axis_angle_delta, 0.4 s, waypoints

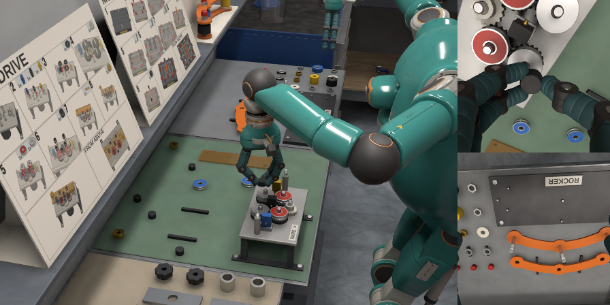R 321 -296 253, 0 0 -100, -1 100 0, 126, tips 0 -75 146, 12 74 147, -12 74 147. L 412 361 143, -4 -1 -100, 89 45 -4, 9, tips 0 14 144, 12 -13 146, -12 -12 146. Base. Camera 216 1522 919, 20 -83 -52, -97 -23 0

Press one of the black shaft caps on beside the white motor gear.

right position: 0.0 0.0 0.0; rotation: -0.90 -0.44 0.06 0.1
left position: -6.7 2.7 0.0; rotation: 0.00 0.08 1.00 6.0; gripper: 0.0; thumb: 0.0 -1.6 -0.7; index: 0.0 1.4 -0.5; middle: 0.0 1.2 -0.5
base: 0.0 0.0 0.0
